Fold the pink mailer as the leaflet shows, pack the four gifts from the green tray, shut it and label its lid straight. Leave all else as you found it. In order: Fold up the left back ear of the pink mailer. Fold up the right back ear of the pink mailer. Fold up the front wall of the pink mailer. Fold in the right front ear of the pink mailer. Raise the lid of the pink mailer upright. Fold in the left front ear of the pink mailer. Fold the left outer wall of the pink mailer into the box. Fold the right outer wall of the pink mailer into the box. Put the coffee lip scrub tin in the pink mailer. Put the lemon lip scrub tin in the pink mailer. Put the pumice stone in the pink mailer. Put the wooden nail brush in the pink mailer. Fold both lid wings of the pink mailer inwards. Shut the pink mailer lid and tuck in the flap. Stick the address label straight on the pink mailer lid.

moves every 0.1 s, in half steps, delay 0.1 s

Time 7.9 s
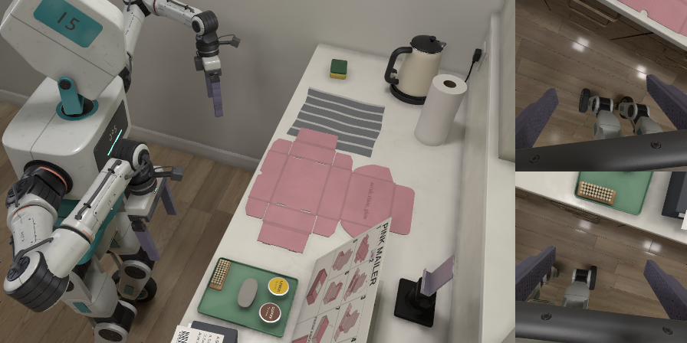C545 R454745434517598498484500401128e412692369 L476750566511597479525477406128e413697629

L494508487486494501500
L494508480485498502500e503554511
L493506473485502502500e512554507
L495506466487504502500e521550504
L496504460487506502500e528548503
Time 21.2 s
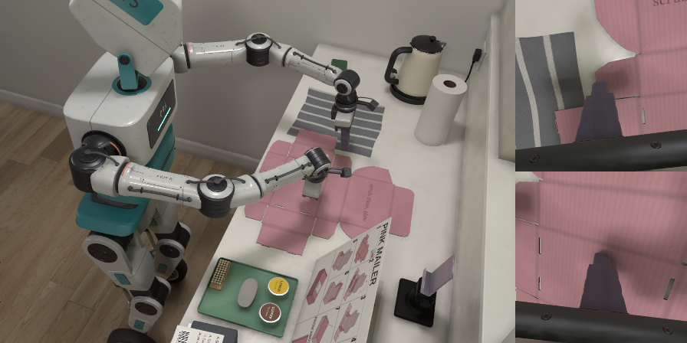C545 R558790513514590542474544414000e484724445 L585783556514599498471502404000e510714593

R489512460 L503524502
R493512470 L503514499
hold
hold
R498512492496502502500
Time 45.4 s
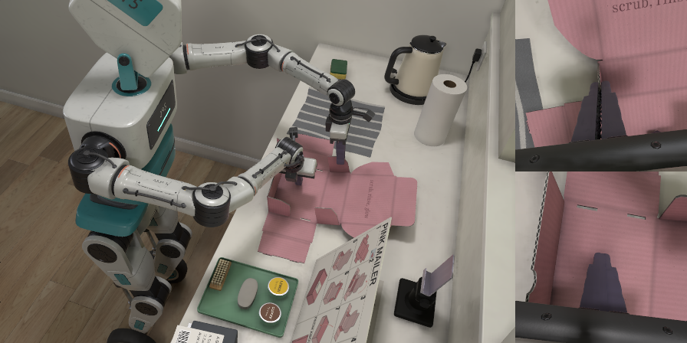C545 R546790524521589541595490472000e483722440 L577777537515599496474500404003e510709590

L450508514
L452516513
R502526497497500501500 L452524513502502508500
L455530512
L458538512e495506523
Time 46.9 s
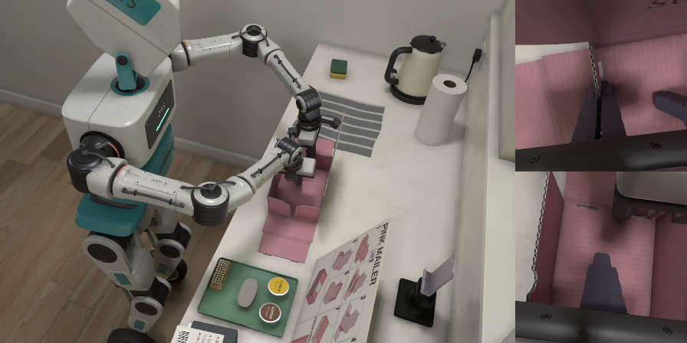C545 R546790524523589540595489472000e483722440 L558791542515599496472500404003e507714606

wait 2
R502482497498496503500
R501438494
R502404485499500502500e495446485
R498408473499506502510e490438478
R499434467498520503507e488450477
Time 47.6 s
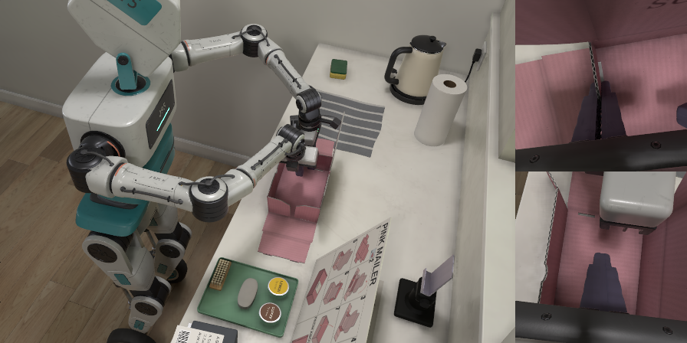C545 R545773521522589539595489472000e482712437 L558791542515599496472500404003e507714606

R498464464497532505500e487464476
R496482467499536506500e487470478
R496494467499536506508
R497498470497536505500
R496498472497536505506
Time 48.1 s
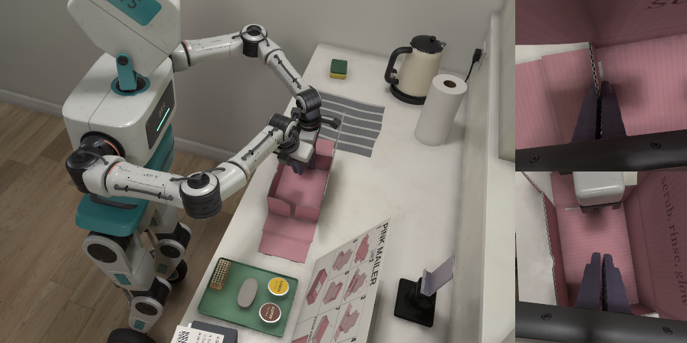C545 R543766512530591529581492443008e479704432 L558791542515599496472500404003e507714606

R495500474497536505500
R498500473497536505500
R497500475499536506500
R497500475499536506505e495478501
R497502475499536506500e495476504
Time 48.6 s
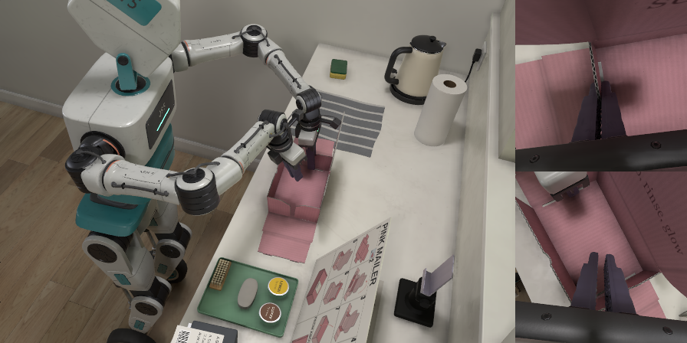C545 R540765505534593516557493418015e477699431 L558791542515599496472500404003e507714606

R498502476498536503500
R499506474499536502500
R499508474501536503504
R501510475502536501500
R503514476503536499500
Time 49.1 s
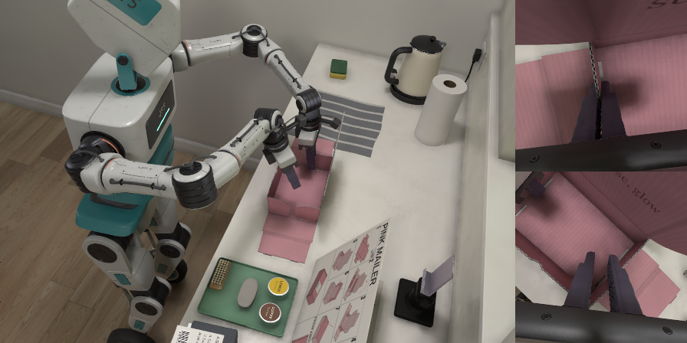C545 R539766498536593504526494404019e477695431 L558791542515599496472500404003e507713606

R506518475504536498500
R507520476504536498503
R506522478504536498500e499496502
R506524478505536496500
R508526479505536496500
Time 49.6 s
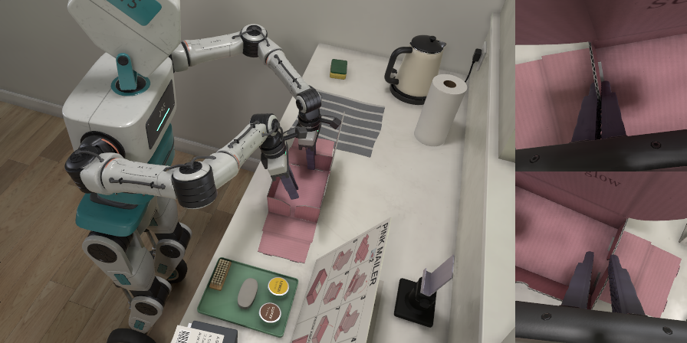C545 R539770492539592495492498400022e476695431 L558791542515599496472500404003e507714606

R507534481504534498500
R507548488502522497500
R506564494501510498500
R505570499e510528506
R505564499
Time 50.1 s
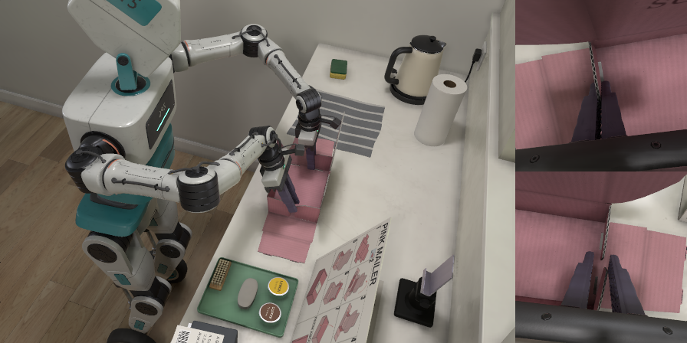C545 R540784489540591490474500403022e479701433 L558791542515599496472500404003e507714606

R504540500
hold
hold
R504504500500500500496
hold
hold
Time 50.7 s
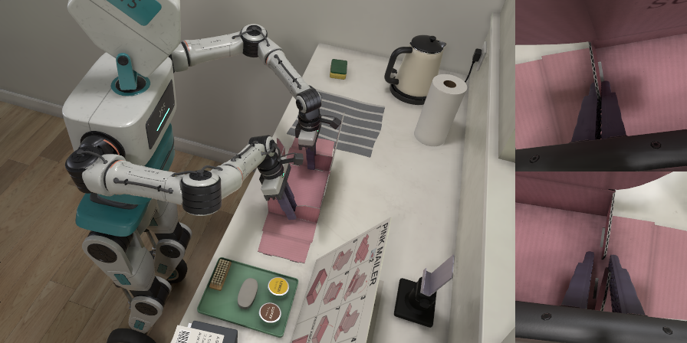C545 R540788489540591490474500403022e479704433 L558791542515599496472500404003e507714606

hold
R503502499499500502496
hold
R504504500502500501496
hold
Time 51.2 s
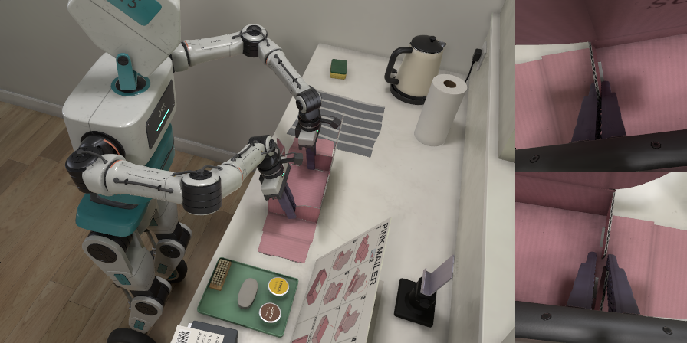C545 R540788489540591489474500403011e479703433 L558791542515599496472500404003e507714606

R505504499499500502497
hold
R504504500500500500497
hold
R504506500501500503500
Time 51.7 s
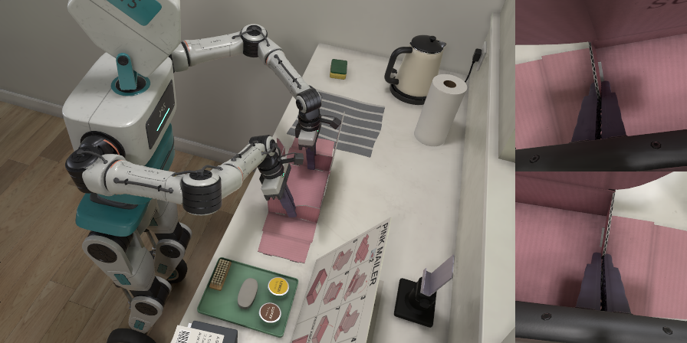C545 R540788489540591489474500403003e479703433 L558791542515599496472500404003e507714606

R504514500502500508500
R504524500505500515500
R504534500503500514506
R504542500
R503540499
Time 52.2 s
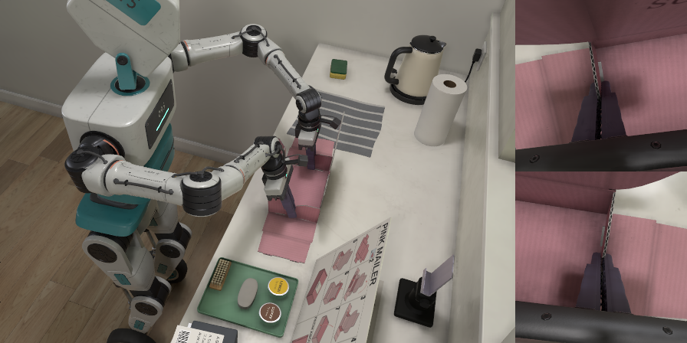C545 R540790489534594491475500403003e480706434 L558791542515599496472500404003e507714606

hold
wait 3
R501530503501500503492 L504524500500500500519
L504518500
L503516499
L500510500
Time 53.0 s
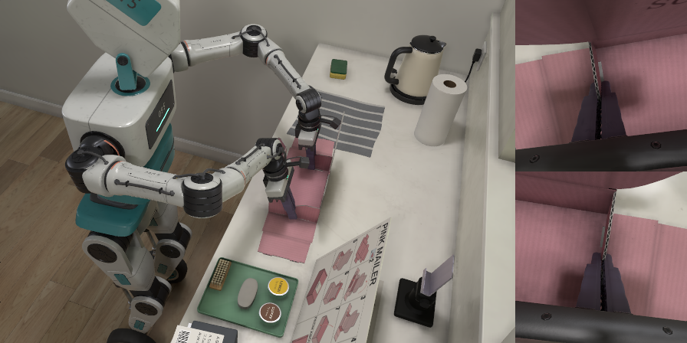C545 R540790489534594491475500403003e480706433 L558791542515599496472500404003e507714606

L481480507501500505500
L460444516502498508497e487466525
R500530500 L460414520499498502500e480456537
L461414521498498496500e474458543
L448432527499498495492e468470553
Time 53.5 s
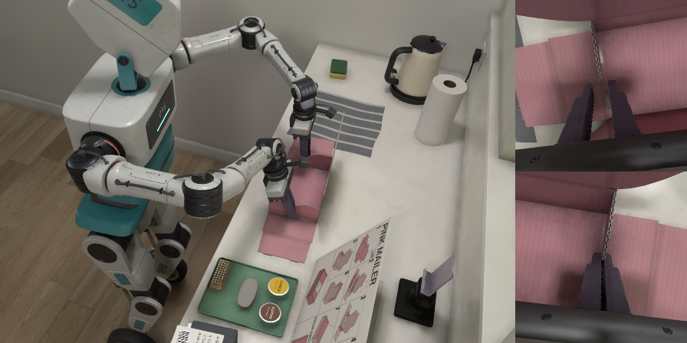C545 R540790489534594491475500403002e480706433 L549777546514599496473500404016e502706614

L432456531499500495493e462478559
L420480536499500495495
L416504538499500497497
L435540533
L458572526
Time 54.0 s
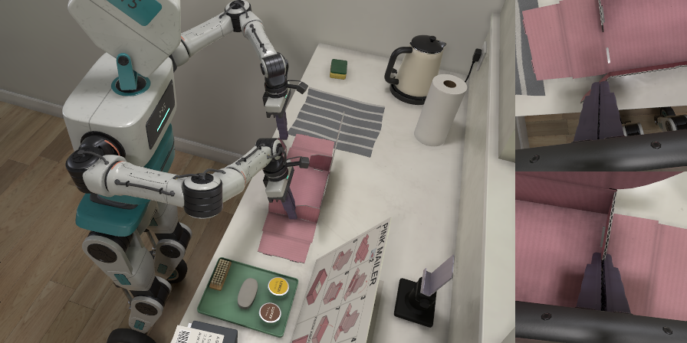C545 R540790489534594491475500403002e480706433 L529770554520598495474500404000e492705630

L481594516501500505500
L495596511501500505500
L503562507e503516499
L503522502
hold
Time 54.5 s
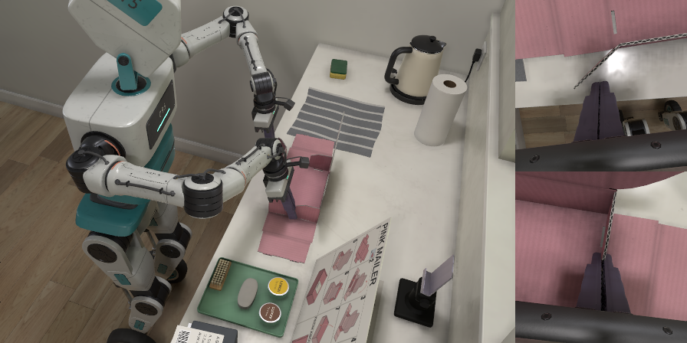C545 R540790489534594491475500403002e480706433 L525789558517598495474500403000e491711632

hold
hold
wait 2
L505500499
hold
hold
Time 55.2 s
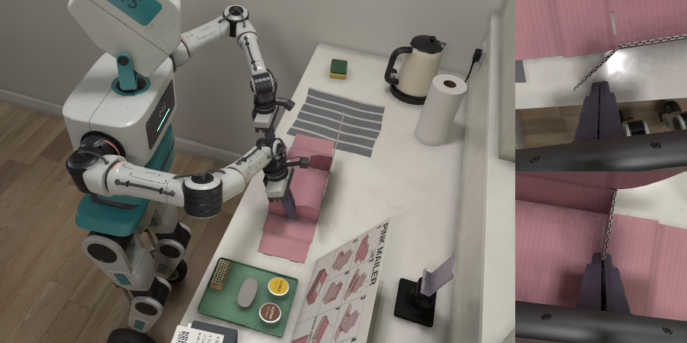C545 R540790489534594491475500403002e480706433 L525789558517598495474500404000e491711632

hold
L533504511498500496500
L564504522497500493500
L576504518493500496500
L577502505492500502500
L571502483492502514500
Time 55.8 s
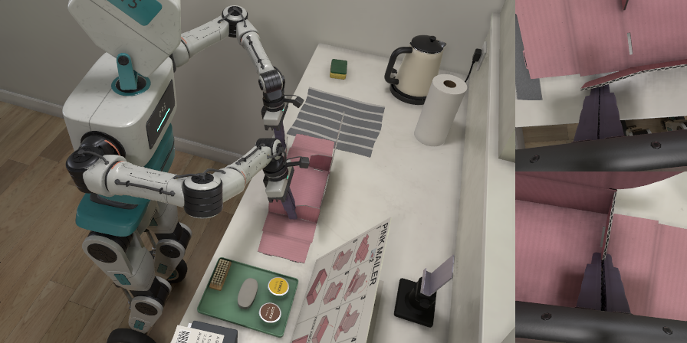C545 R540790489534594491475500403002e480706433 L537789561520598492474497404000e491713632

L563502458494502522500
L544504440496502526500e555494421
L522504429501500526500e556498408
L497502428507500519500e543500418
L475502433511500509500e530492432
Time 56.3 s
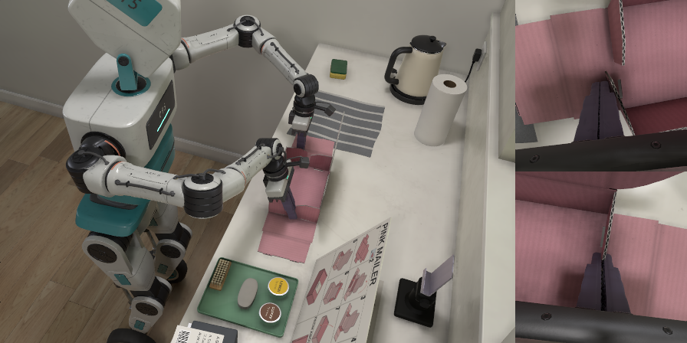C545 R540790489534594491475500403002e480706433 L548789547498599489474489404000e505713611

L455502447514500504500
L448502462514500499500
L465504481510500499500
L496504500
L535504524490500501500
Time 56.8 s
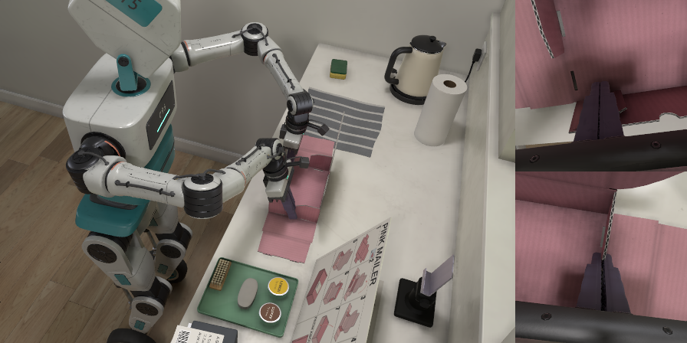C545 R540790489534594491475500403002e480706433 L538788537497600500474499403000e507710603

L565504547481500500500
L559504573482500491500
L536502583487500483500e459504587
L516502554494500487500e469500558
L507502519498500496500e488496521
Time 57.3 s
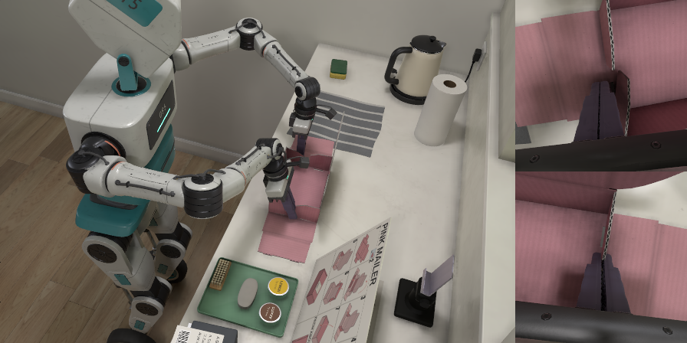C545 R540790489534594491475500403002e480706433 L549788553504599487474489404000e500713620

L504504500
hold
hold
hold
hold
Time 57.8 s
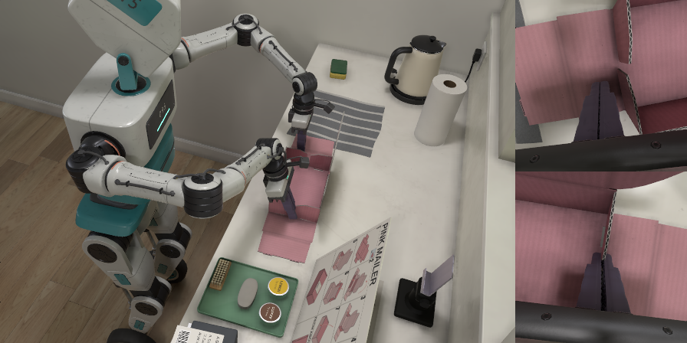C545 R540790489534594491475500403002e480706433 L549789553505599487473488404000e500712621

L504504500
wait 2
L503504499
hold
L512500519502500501500
L530492551508500502500
L541484574510498503500
L544482578511498505500
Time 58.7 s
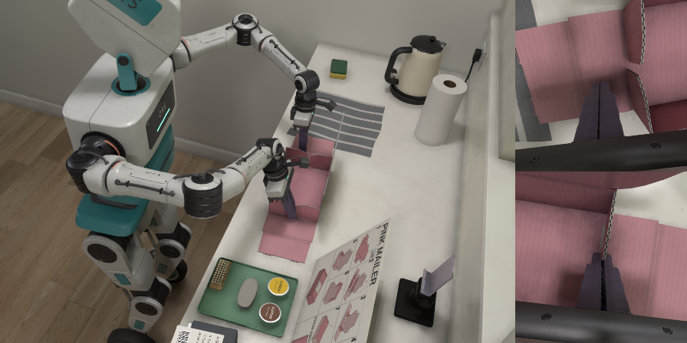C545 R540790489534594491475500403002e480706433 L553787560504599490473492404000e499712622

L543484580512500503500
L544484578512500503500
L541498574512500503500e506490490
L535524558510500503500
L525542536506500501500
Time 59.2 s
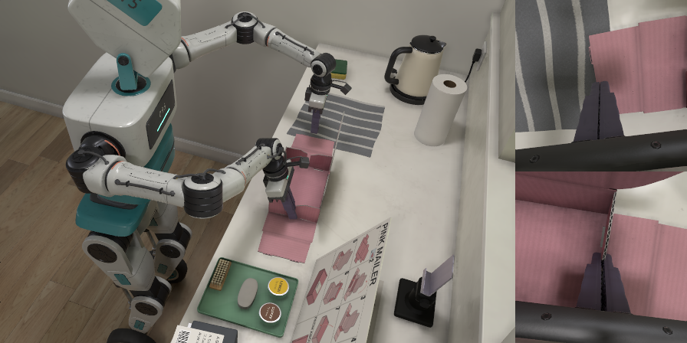C545 R540790489534594491475500403002e480706433 L563784581501600500474500403000e500711620

L511554513
L502544492
L497522477
L495510478
hold
